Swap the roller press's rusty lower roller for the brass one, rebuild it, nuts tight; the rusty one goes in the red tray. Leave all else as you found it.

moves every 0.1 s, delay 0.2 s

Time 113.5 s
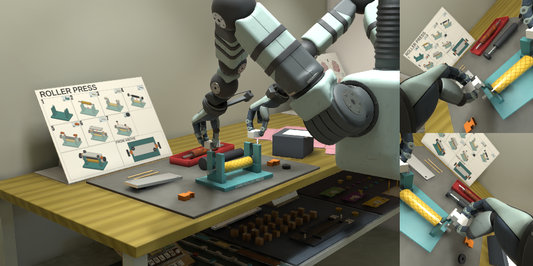C512 R541588652489599491434500575019t513523604i521555605m505555605r491536546e613492643 L506588621510599509566500425019t513477604i520445605m505445605r492464547e518498541

R501505502 L501504500
R501507501 L501506499
R501507500 L501507499
R501507499 L501507499
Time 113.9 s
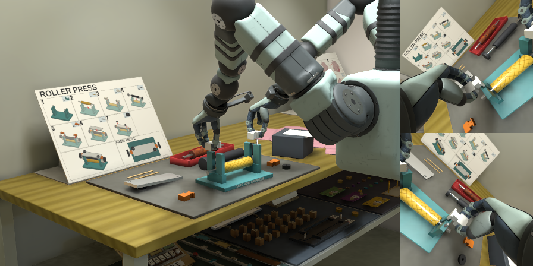C512 R541589653489599491434500575019t512523604i521555605m505555605r491537546e613493644 L506589621511599509566500425019t513477604i520445605m505445605r492464547e518499541

R501505499 L501505499
R501503499 L501503500
R500501498 L502501501
R499501497 L503500501
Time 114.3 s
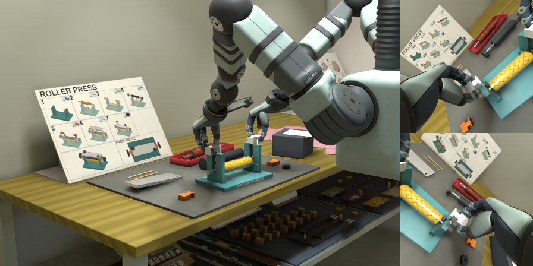C512 R541593653489599491434500575019t512523604i521555605m505555605r491537546e611495645 L506592621511599509566500425019t513477604i520445605m505445605r492464547e517500542

R499502498 L502501500
R501502500 L501502499
R501501500
hold
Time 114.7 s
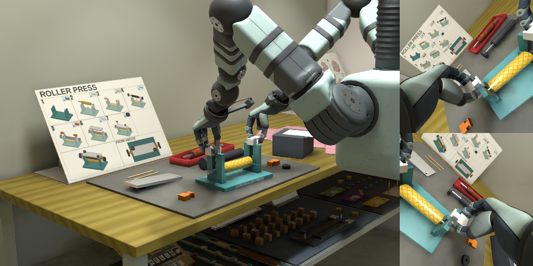C512 R541593653489599491434500575019t512523604i521555605m505555605r491537546e610495645 L506592621510599509566500425019t512477604i520445605m505445605r492464547e517500543

hold
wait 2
R501505499 L501506499
R501512499t503515496i498492498 L501512499
R500517500 L501518500
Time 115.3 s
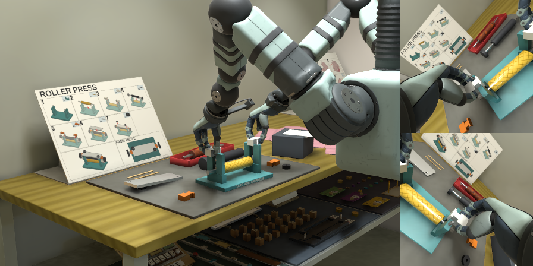C512 R541594653489599491434500575019t512523604i521555605m505555605r491537546e610495645 L506593621510599509566500425019t512477604i520445605m505445605r492464547e517501543

R500519500 L501520500
R501517499 L501517500
R501512499 L501512500
R501506499 L501506500
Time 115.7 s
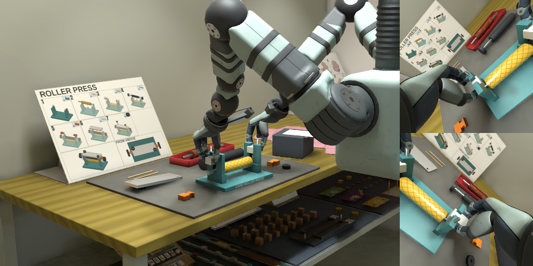C512 R541601653489599491434500575019t513523605i520554605m505555605r491537546e605499647 L506600621511599509566500425019t513477604i520445605m505445605r492464547e515504546

hold
hold
Rt501512497i499494498m499495498 Lt501489497i500505499m500505499
Rt500504499i500498499m500498499 Lt500496499i500502499m500502499
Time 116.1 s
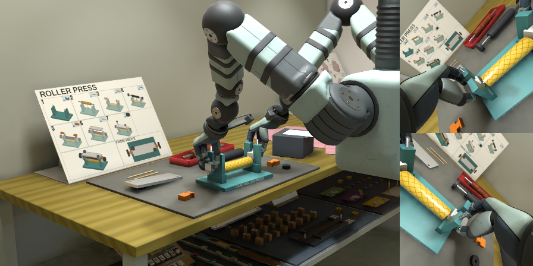C512 R541604653489599491434500575019t513523604i520554606m505555605r491537546e603501647 L506603621510599509566500425019t513477604i520445605m505445605r492464547e513506548

Rt500499500i500501500m501500500 Lt500501500i500499500m500499500
Rm500501500
Ri500501500m500501500 Li500499500m500499500
R500499500t501500500i500502500m500501500 L501499500t500501500i500498500m500499500
R500493500t500497500i500504500m500503500 L501494500t500503500i500496500m500497500
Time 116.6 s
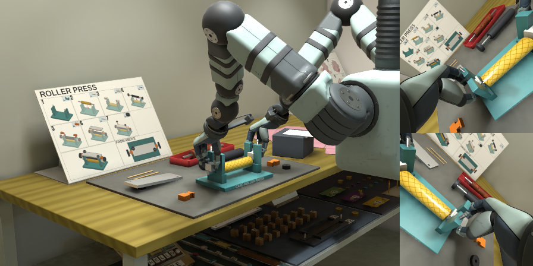C512 R541604653489599491434500575022t513521605i520555605m506556605r491537546e603501647 L506603621511599509566500425022t513479604i520444605m505444605r492464547e513506548

R501486500t500493500i500509500m500506500r500499502 L501487500t500507500i500492500m500494500r500501502
R502475499i500510500m500507500r500499504 L501476499t500506500i501491500m500494500r500502505
R502466499t500497500i500508500r500499504 L501467499t500503500i501492500r500502505
R501462501i500502500m500502500r500499505 L501464498r500501505
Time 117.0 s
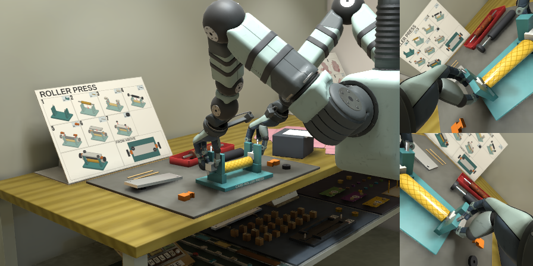C512 R541601653489599491434500575029t513518605i520560605m505559605r491536547e605499647 L506601621511599509566500425029t512482604i519440605m505441605r492464547e514505547

R498466505i500499500m500501500r501499504 L499467496r500500504
R491478517501499499500t500499500i500499500m500502500r501499504 L491477488498499501500i500502500
R483491529502498497500e496508510 L483489478497498503500i500504500
R478501538503498496500t500497500i500501500m500503500 L476502470497497504500e494503479
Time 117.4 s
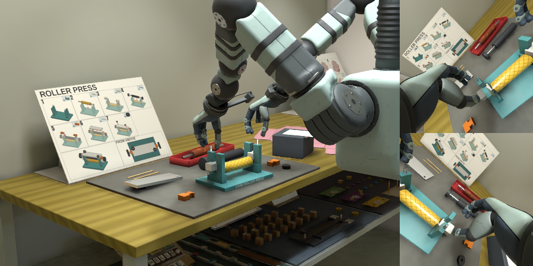C512 R541587654489599491434500575037t513515605i520566605m505564605r491535553e614492643 L506587620510599509566500425038t512485604i520433605m505437605r492466554e519498540

R476507542504497497500t500498500m500501500 L473513466496496504500e489508480
R476516541504497497500t500498500i500501500m500501500 L476524467496496504500
R479523538503497497500i500501500m500501500 L480531471496497504500
R483526532503498498500 L485531478497498503500
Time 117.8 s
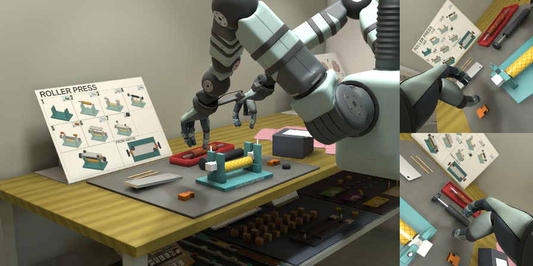C512 R532586669494600495431500572041t512513605i520566605m506566605r492534555e610497648 L496587609505600505569500428036t512485604i520436605m505437605r492466555e518498531

R487526526503498498500 L490528484498499502500
R492523517 L494523489499499501500
R496520509 L497520493499499501500
R499516504501500500500 L499516497
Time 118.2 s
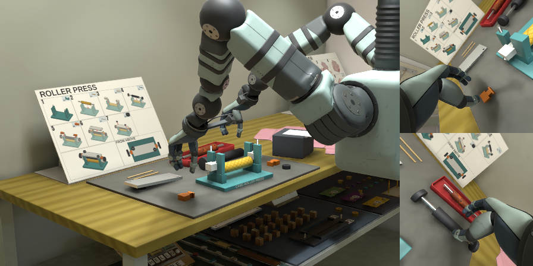C512 R524597684499600499428500570043t512512605i520567605m506567605r492534555e599508652 L489600599501600501571500430036t512485604i520436605m505437605r492466555e512504529

R500513501 L501512499
R501507500 L501507500
hold
hold
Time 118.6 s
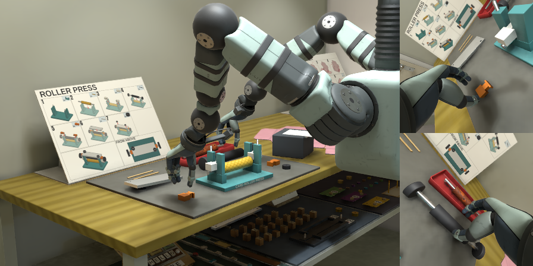C512 R522605687500600500428500569043t512512605i520567605m506567605r492534555e595514654 L488607597500600500572500431036t512485604i520436605m505437605r492466555e509508531

R501499499
hold
hold
R502504500500499500500
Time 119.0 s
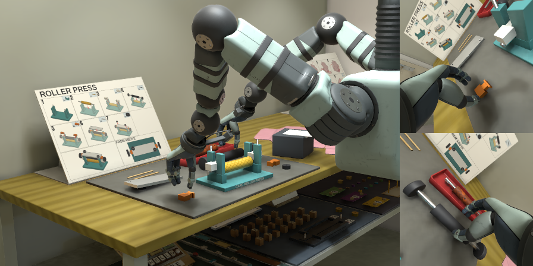C512 R522605687500600500428500569043t512512605i520567605m506567605r492534555e595514654 L487608597500600500572500431036t512485604i520436605m505437605r492466555e508508532

R502509500
R502514500500499500500
R502517500
R502515500
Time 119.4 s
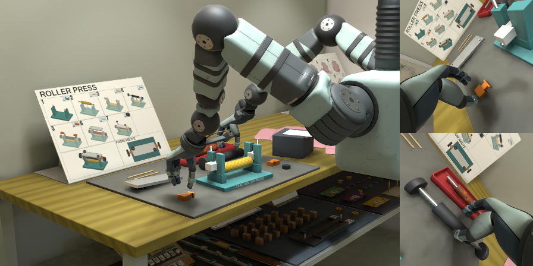C512 R523608687500600500427500569043t512512605i520567605m506567605r492534555e595515654 L487608597500600500572500431036t512485604i520436605m505437605r492466555e508508532

R501510500t500502500i500498500m500498500
R501505499t500506500i500495500m500495500
Rt500509500i500492500m500492500
Rt500511500i500490500m500490500
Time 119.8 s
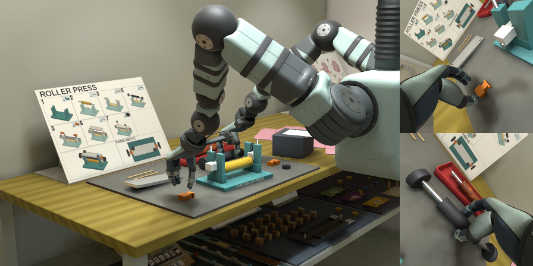C512 R523614687500600500427500568041t513513605i520566605m506566605r492534555e593519656 L487608597500600500572500431036t512485604i520436605m505437605r492466555e508508532

Rt500505500i500495500m500495500
Rt500501500i500499500m500499500
Rt501510497i499495498m500496498r500500499
Rt502520493i499490497m499491496r500500497
Rt503526491i499487496m499488495
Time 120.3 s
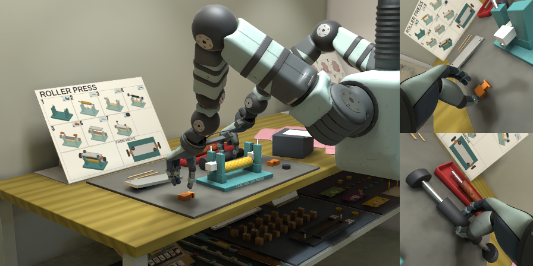C512 R523614687500600500427500568027t512519605i520559606m506559606r492534555e593519655 L487608597500600500572500431036t512485604i520436605m505437605r492466555e508508532

Rt502524491
Ri498486496m500487495r500500498
R501498500r500500498
R501493500r500500498
R502485499
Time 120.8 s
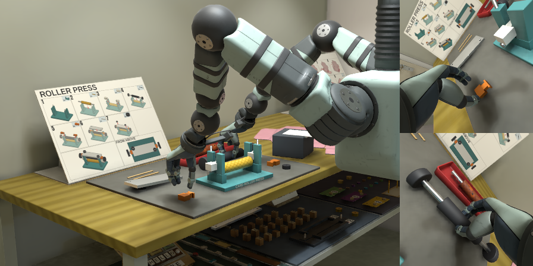C512 R523614687500600500427500568024t513522604i520558605m506559605r492534551e593519656 L487608597500600500572500431036t512485604i520436605m505437605r492466555e508508532

R502474492m499488496r500500498
R502464483500501501500
R501461472
R501463465500502500500r500501499
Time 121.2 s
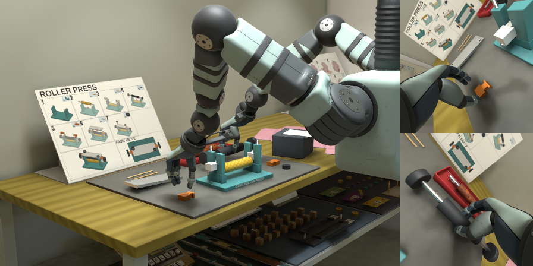C512 R523607685500600500427500569024t512522604i519558605m506558605r492534549e595515654 L487608597500600500572500431036t512485604i520436605m505437605r492466555e509508532

R501464461500503499500
R501467460500503499500
R501472457500503500500r499501499
R502479453e499486476
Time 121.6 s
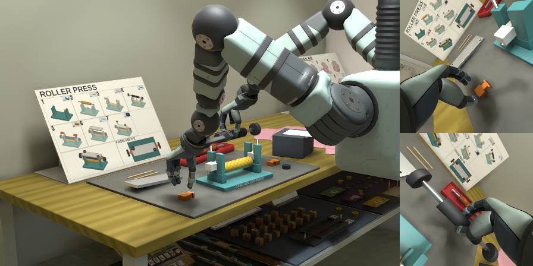C512 R523591670500600500430500571024t512522604i519558605m506558605r492535548e598503645 L487608597500600500572500431036t512485604i520436605m505437605r492466555e509508532

R502488451500502500500e495491476
R502495451500503500500
R502500457500503500500
R502503465
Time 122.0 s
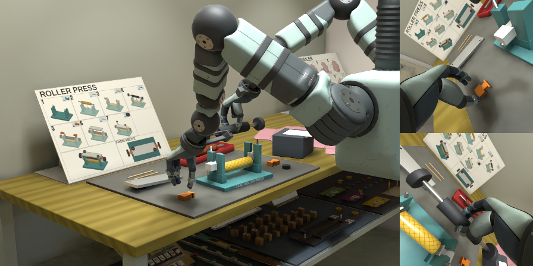C512 R523584649499600500432500573024t512522604i519558605m506558605r491536547e598496634 L487608597500600500572500431036t512485604i520436605m505437605r492466555e508508532

R501507480500501500500
R502509492 L502499500
R502506498
hold
